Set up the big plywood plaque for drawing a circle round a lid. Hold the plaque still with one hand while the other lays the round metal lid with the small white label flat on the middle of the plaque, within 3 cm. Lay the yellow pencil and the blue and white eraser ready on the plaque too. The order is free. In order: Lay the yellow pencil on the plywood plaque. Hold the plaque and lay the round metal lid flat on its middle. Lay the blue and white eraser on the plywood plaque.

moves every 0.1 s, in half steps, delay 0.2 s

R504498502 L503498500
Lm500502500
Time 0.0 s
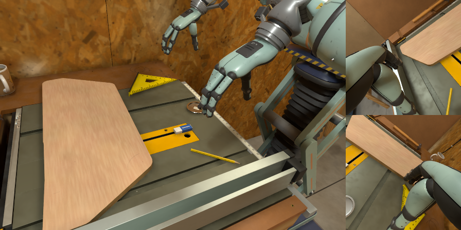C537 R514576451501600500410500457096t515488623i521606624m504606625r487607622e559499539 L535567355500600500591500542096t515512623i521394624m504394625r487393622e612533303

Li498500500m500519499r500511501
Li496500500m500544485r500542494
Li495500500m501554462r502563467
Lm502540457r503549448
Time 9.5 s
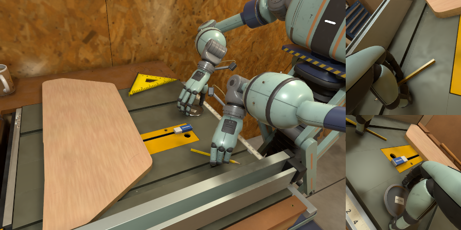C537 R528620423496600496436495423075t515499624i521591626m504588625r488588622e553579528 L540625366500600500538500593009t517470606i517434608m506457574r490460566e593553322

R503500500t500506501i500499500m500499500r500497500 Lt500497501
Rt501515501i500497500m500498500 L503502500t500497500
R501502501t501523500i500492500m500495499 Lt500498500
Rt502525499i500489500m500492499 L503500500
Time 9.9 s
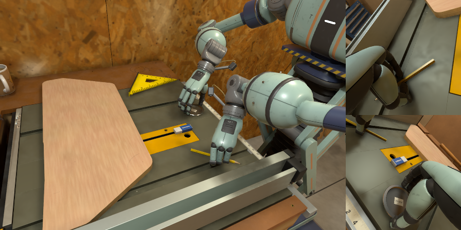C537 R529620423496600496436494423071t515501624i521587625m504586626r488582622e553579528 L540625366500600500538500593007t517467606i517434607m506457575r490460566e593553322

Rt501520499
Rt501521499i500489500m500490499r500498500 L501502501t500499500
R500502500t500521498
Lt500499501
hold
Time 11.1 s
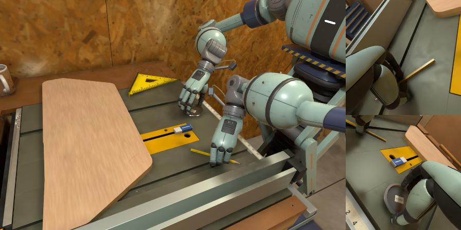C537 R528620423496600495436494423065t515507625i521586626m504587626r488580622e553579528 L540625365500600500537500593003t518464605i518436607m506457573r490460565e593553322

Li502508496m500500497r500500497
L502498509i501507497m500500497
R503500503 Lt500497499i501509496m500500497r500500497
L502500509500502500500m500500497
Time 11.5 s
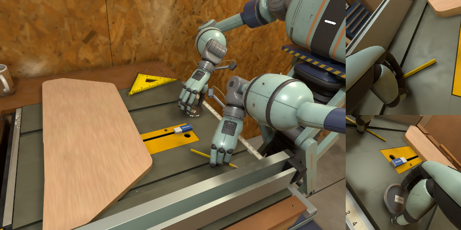C537 R528620423496600495436494423065t515507625i521586626m504587626r488580622e553579528 L540625365500600500537500593000t519458602i518438606m506457569r490460561e593554322

R501502501 L502502509t500496499i502510496m500500497r500499497
Lm500500497
Lr500499498
Li502510496m500499498r500499499
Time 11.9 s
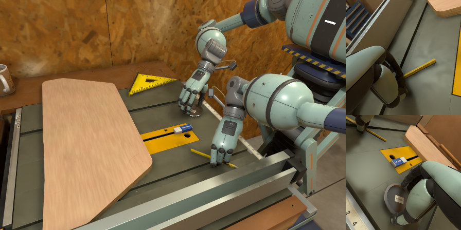C537 R528620423496600495436494423065t515507625i521586626m503588626r488580622e553579528 L540625365500600500537500593000t518457602i518438606m506457565r490459557e593554322

Lr500499499
Lm500499499r500499499
Lt500496498m500499499
Ri500488499m501489498 L501500510
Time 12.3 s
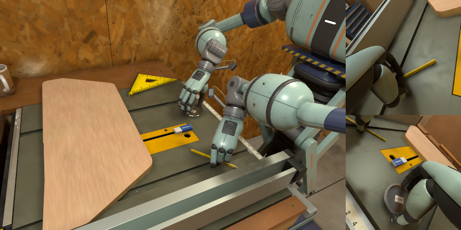C537 R528620423496600495436494423065t515507625i521586626m503588626r488580622e553579528 L541625365500600500537500593000t518457603i519439607m506456563r490457556e593554322

L501488510
R503500503 L498470510
R503498503 L485446510500512500500t501494497i502512494
R503496503 L473432508500520500500t501495498i501507497
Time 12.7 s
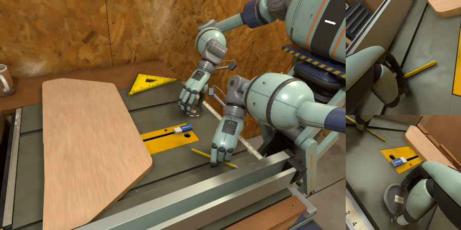C537 R528620423496600495436494423065t515506624i521586626m504587626r488580622e553579528 L540622366500600500538500593000t518458603i519440607m506455563r490457556e593552322

L446442511500526500500t500498499i500503499e482460513
R503496500 L421460514500528500500e474466525
L408478517500530500500t500497498
R501498501 L405492520500530500500t501495497i501504498
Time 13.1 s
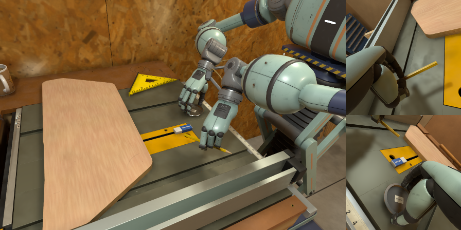C537 R528619423496600496436494423065t515506624i521586626m504587626r488580622e553579528 L528611368500600500554500584000t518459604i519441607m506455563r490457556e590544324

L405498520500528503500t501494497i501505498
L405500520500528503500t501493496i501507497
L407502519500530500500t501492495i501508496e470506556
L407502519500530500500t501491494i501509495
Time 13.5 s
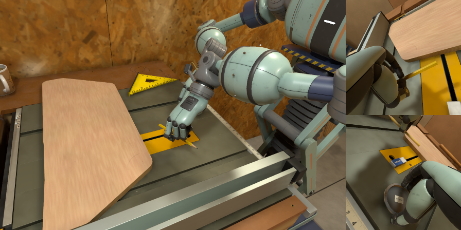C537 R528619423496600496436494423065t515506624i521586626m504587626r488580622e552579528 L507610372501600500571500571000t518458604i519441607m506455563r490457556e584543332

L407504519500530503500
L412512519501528501500t502490494i502509496
L425526515501526501500e478556587
L446542511501524501500e485570586
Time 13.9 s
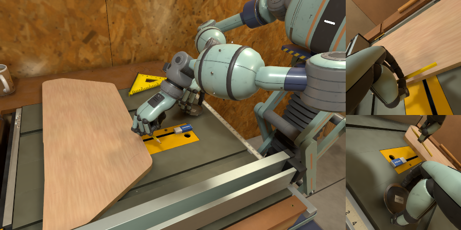C537 R528619423496600496436494423065t515506624i521586626m504587626r488580622e552579528 L486611376501600500584499553000t518458604i518441607m506455563r490457556e578545346

L476550506500516500500e493560570
L497542503499508501500e497536548
L507522502t501491494i501508496e495520534
Lt501493496i500506498
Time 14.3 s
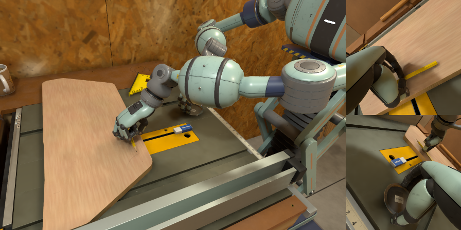C537 R528619423496600496436494423065t515506624i521586626m504587626r488580622e553579528 L477619378501600500591499542000t519459604i519441607m506455563r490457556e576554356

L508510501t501491494i500507497
Lt501490494i501508497
Lt501489493i501508497
hold
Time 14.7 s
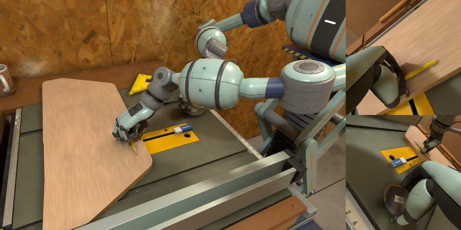C537 R528619423496600496436494423065t515506624i521586626m504587626r488580622e552579528 L477620378500600500591500542000t518459604i519442607m506455563r490457556e576554355

R500500500
R499502499
R500502497
hold
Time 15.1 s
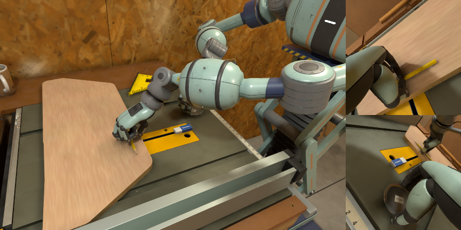C537 R528619423496600496436494423065t515506624i521586626m504587626r488580622e552579528 L477620378500600500591500542000t518459604i518441607m506455563r490457556e576554355

hold
hold
L506498500500500500500
hold
hold
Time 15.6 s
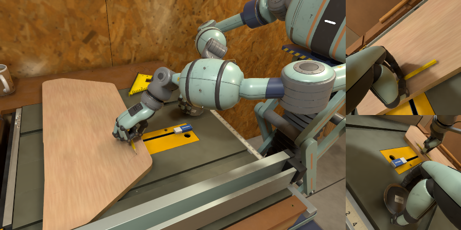C537 R528619423496600496436494423065t515506624i521586626m504587626r488580622e552579528 L477620378500600500591500542000t518459604i518441607m506455563r490457556e576554355

R501498501
hold
L508496501500500500500
Lt502489493
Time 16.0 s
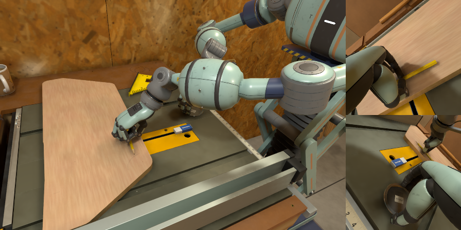C537 R528619423496600496436494423065t515506624i521586626m504587626r488580622e552579528 L476619378499600500591501542000t518458604i518441608m506455563r490457556e576554355

hold
hold
R504494502 Lt502491494i501507497
R504490502 Lt501496498i501503499
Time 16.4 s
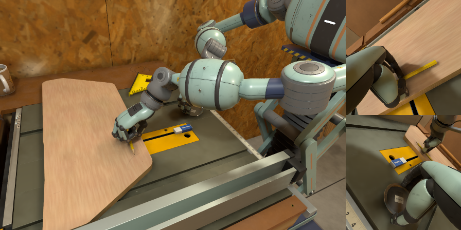C537 R528619423496600496436494423065t515506624i521586626m504587626r488580622e552579528 L476619378499600500591501542000t518458604i518441608m506455563r490457556e577554355

R503492500 Lt500501500i500500499
Li500499500
Lt500501500
R503496503 Lt500501500i500499500
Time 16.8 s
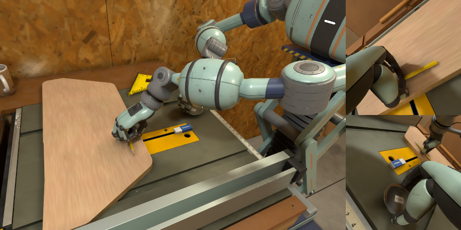C537 R528618423496600496436494423065t515506624i521586626m504587626r488580622e552579527 L476619378499600500591501542000t518459605i518440608m506455563r490457556e577554355

R501480501 Lt500503500i500497500
R497462500500502500500 L507494502t500508501i499494500m500501502r500501502
R476448492500508500500 L509486498500502497500t499512501i499491500m500501506r500501505
R450444483500514500500 L508476485500506497500t499514502i499490500m500502507r500503506
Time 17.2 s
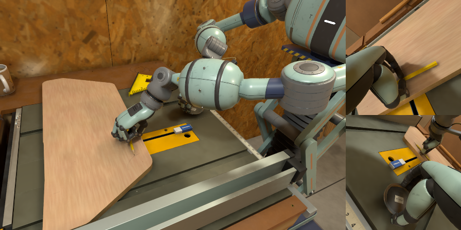C537 R528615423496600496436494423065t515506624i521586626m504587626r488580622e551577527 L476619378499600500591501542000t518461605i518438608m506455563r490457556e576554355

R422456473499518501500 L503474455501518499500t499513501i499490500m500501507r500502506
R407476468499518501500 L497480428501530499500t498510502i499492500m500500506r500501505
R399490464500518500500 L494496415500536500500t498507500i499496500
R397496466500518500500 L497514425500536500500t499504500r500500502
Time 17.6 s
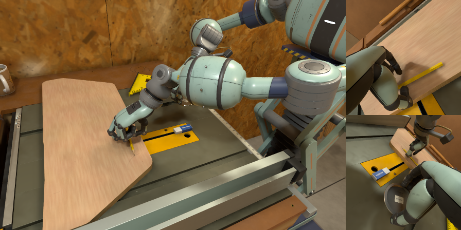C537 R514606418495600496428493431065t515506624i521586626m504587626r488580622e544577517 L476615372501600500594499533021t517477606i517426608m506457571r490460563e578552348

R399498467499520501500 L504530453500526500500i500501500
R399500467499520501500e469496420 L511534482500516500500
R399500467499518501500 L514520501
R397500466498518504500 Li500499501
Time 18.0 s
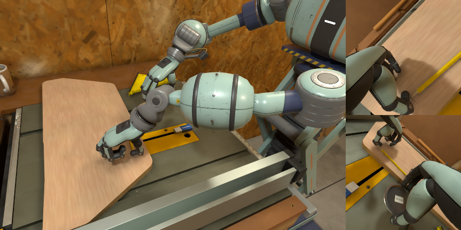C537 R492605410495600497419494442065t515506624i521586626m504587626r488580622e538577504 L473619358501600501599499511027t516483607i516425607m506456574r490460566e579556347

R395504463500520503500 Lt500501500i500499501
R396504464499520501500
R397504466499518501500 L515516502i500499502
R403506469499518501500
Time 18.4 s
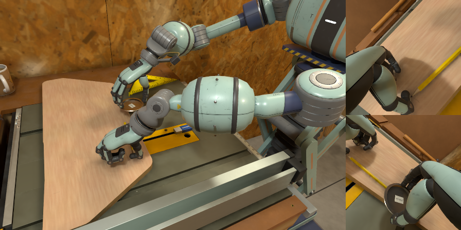C537 R469605403494600497412494454065t515506624i521586626m504587626r488580622e533574487 L473619358500600500600500509026t516482606i516424606m506456574r490460566e579556347

R417510472500516503500
R433516476500514503500 Li499499503
R445522480500512503500 Lt500501501
R462532488500508503500 Li499498503
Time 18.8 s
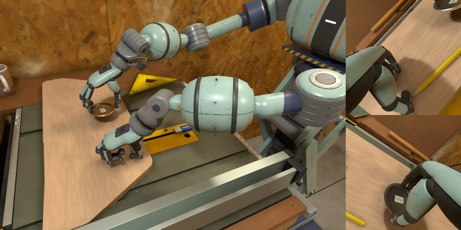C537 R449607396494600497407493465065t515506624i521586626m504587626r488580622e530568469 L473619358500600500600500509027t516482606i516424606m506456574r490460566e579556347

R482536497500506503500
R496526501
R503510503500500500500t501516497i500489499m500493500 Li499497503
Rt500489501i500504500m500502501
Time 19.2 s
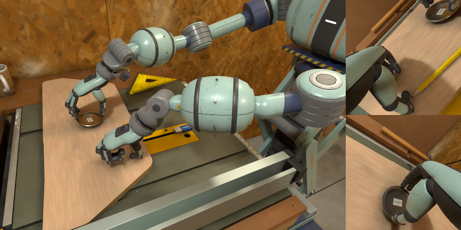C537 R441613394493600498405492470039t515523623i521576625m504578624r488580622e531565460 L473619358500600500600500509027t516483607i516425607m506456574r490460566e579556347

Ri500507501
Li499496503
hold
L510498502500500500500
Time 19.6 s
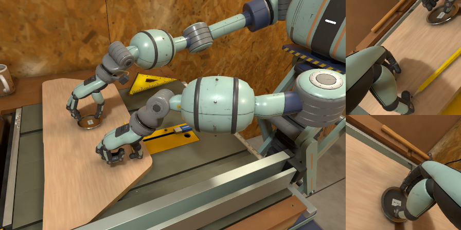C537 R441613394493600498405493470046t515517624i521578625m504579625r488580622e531566460 L473619358500600500600500509027t516483607i516425607m506456574r490460566e579556347

hold
hold
Li499496502
Li499495502
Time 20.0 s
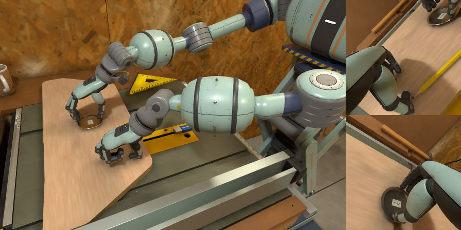C537 R441614394493600498405493470050t515514624i521579626m504579625r488580622e531566460 L472619358499600501600501509027t516483607i516425608m506456574r490460566e580556346

Lt500500499
R508504503502500496500 Li499496501
R508508503502500493500
R508508503500500494500
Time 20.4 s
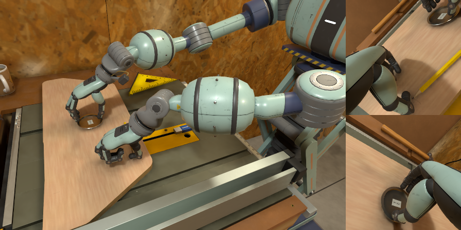C537 R441614394493600498405493470050t515514624i521579626m504579625r488580622e531565460 L472619358499600501600501509028t516483607i516424608m506456574r490460566e580556346

hold
Rt501501501 L514502504
hold
R507506505 Li500497501
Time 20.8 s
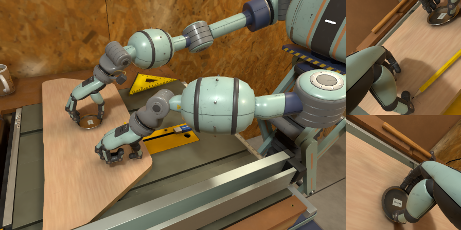C537 R441614394497600499405496470050t515514624i521579626m504579625r488580622e531564458 L472619358499600501600501509028t516483606i516423608m506456574r490460566e580556346

R505506503
R505506503 Li500498501
R505506503
hold
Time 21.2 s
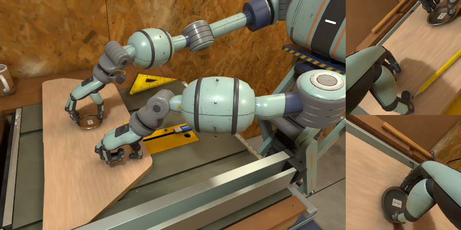C537 R441614393497600499405497470051t515513625i521579626m504579625r488580622e531563456 L472619358499600501600501509028t516483606i516423608m506456574r490460566e580556346

Rt501504500 L514502504
R511504506t501504499 Li499499501
hold
Rt501503499
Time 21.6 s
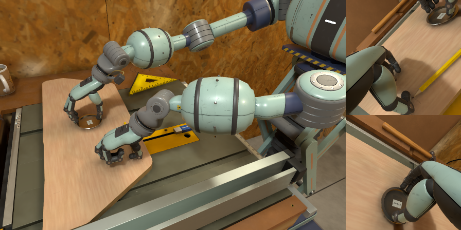C537 R440614393497600499405497470051t515513625i521579626m504579625r488580622e531562456 L472619358499600501600501509028t516483606i516423608m506456574r490460566e580556346

Rt501503500 L514502504
hold
hold
Rt500501500 Li500500501
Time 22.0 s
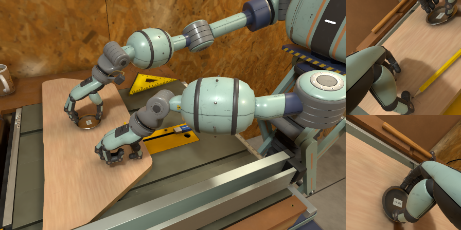C537 R440614393497600499405497470048t515516624i521579626m504579625r488580622e531562456 L472619358499600501600501509028t516483606i516423607m506456574r490460566e580556346

R509504508t500500501
hold
Rt500499501
hold
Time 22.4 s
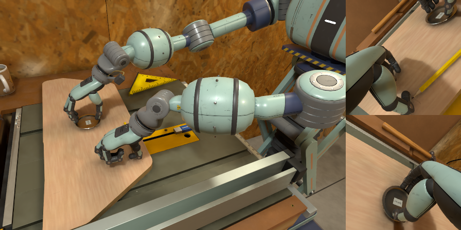C537 R440614393497600499405496470048t516516625i521579626m504579625r488580622e531562456 L472619358499600501600501509028t516483606i516423607m506456574r490460566e580556346

R511504506t499498500 Lt499500500
R511492506t499493500i500504500m500504501r500503500
R511478506t499488499i500507499m500508500r500507500
R512454511t499488499i500510500m500510500r500510500
R516436518500500503500t500489500i500511500m500511500r500511500 L515500505i499500501
R524432533t500490500i500511500m500511500r500511500 L515488505
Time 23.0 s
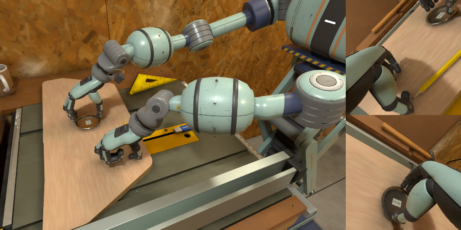C537 R440611393497600499405497470062t515508624i521585625m504585625r488585622e530562458 L472619358499600501600501509027t516483606i516424607m506456574r490460566e580556346

R533438546500500503500t500490500i500510500m500511500r500511500 L515472505499502499500
R539446559i500507500 L518456511500512500500t501500500
R545454572499500501500 L529448520500524500500i500500499
R549458577498500504500e501510574 L538452531499534501500
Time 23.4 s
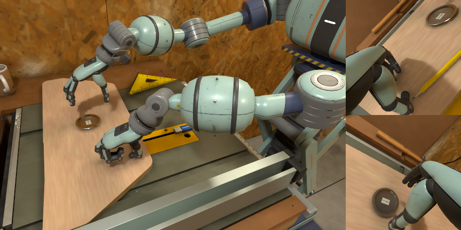C537 R445598400494600499405494470090t515494624i521599626m504599625r488600622e528565473 L472616358500600500600500507027t515483606i516424608m506456574r490460566e580554343

R548466572e503504567 L546464540499536501500
R542472562 L551480543500538500500
R531480547 L551492546501538499500
R519486531500500500500 L551498546501538499500
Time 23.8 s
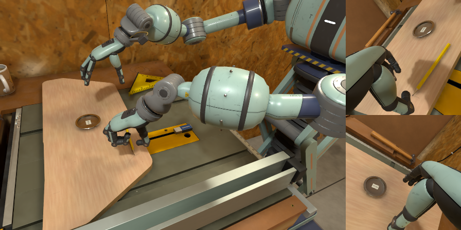C537 R454590416492600498405491470093t514492624i521601626m504601625r488602622e530567492 L480608365499600499598501483028t516483606i516424607m506456574r490460566e585553333

R510494515 L550500544500536500500e506512498
L551502543500536500500e504510499
L551500546500536500500e503514503
L553502544500536497500e498514507
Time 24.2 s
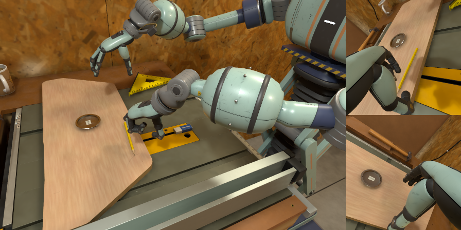C537 R457588421492600498405491470093t514492624i521601626m504601625r488602622e531567496 L490608374499600500590501456028t516483606i516424607m506456574r490460566e589555328

L551502546500538497500
R503498500 L550502544500538500500
L551504546500536500500
L550512544499536499500
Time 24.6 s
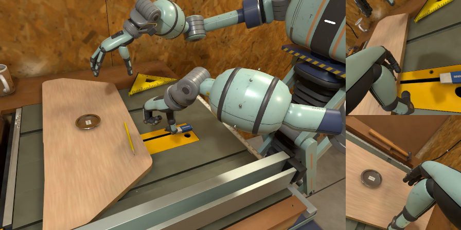C537 R457588421492600498405492470093t514492624i521601626m504601625r488602622e531567496 L501609383500600500574500432028t516483606i516424607m506456574r490460566e591557326

L548520543499538499500
L539530535500534500500
L527542524501526499500
L516536512500516500500
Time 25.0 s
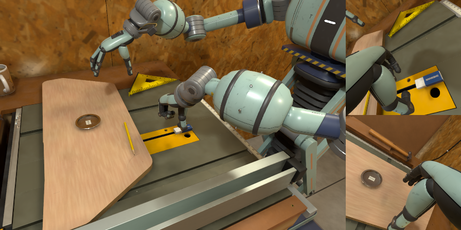C537 R457588421492600498405492470093t514492624i521601626m504601625r488602622e531567496 L511613392500600499552500415028t516483606i516424607m506456574r490460566e592562327

L508518503500506500500
R504498502
hold
hold
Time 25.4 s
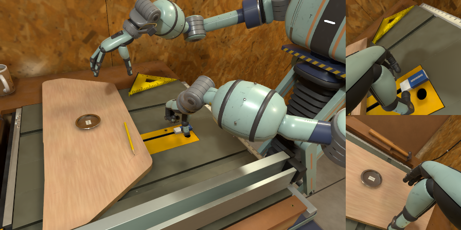C537 R457588421492600498405492470093t514492624i521601626m504601625r488602622e531567496 L513619394500600500544500410028t516483606i516424607m506456574r490460566e592565328

hold
hold
R504496502
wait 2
R503498503
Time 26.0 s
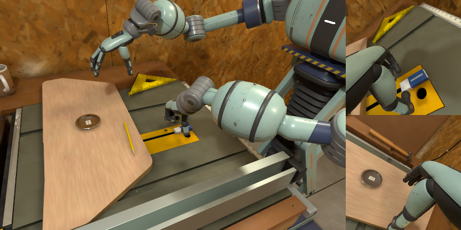C537 R458588421492600498405492470093t514492624i521601626m504601625r488602622e531567496 L513619394500600500544500410028t516483606i516424607m506456574r490460566e592565328

L504498502
L505500503t500498500i500502500
L518508508t500495500i500505500
L528518513499502499500
L523522511i501505500
L514520506500502500500t501498500i501505500
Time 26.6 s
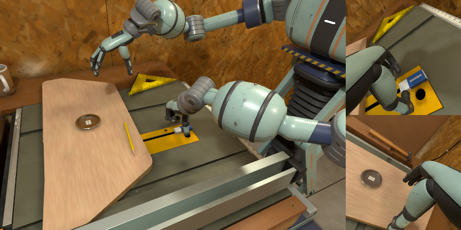C537 R457588421492600498405492470093t514492624i521601626m504601625r488602622e531567496 L515620395500600500544500410023t516480606i516427607m506456574r490460566e593566328

Li501505500
L503502500t500499500i500505500
Lt500497500i500505500
Lt500496500i500505500
